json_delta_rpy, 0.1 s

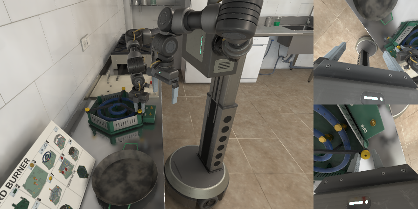R 474 30 123, 0 0 -100, -80 59 0, 35. L 418 323 384, 0 0 -100, 38 -93 0, 110. Base. Camera 643 986 790, -23 -81 -54, -96 28 -1

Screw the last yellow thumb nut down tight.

{"right": {"position": {"x": -0.6, "y": -0.2, "z": 0.0}, "rotation": {"roll": 0.0, "pitch": 0.1, "yaw": 12.7}}}
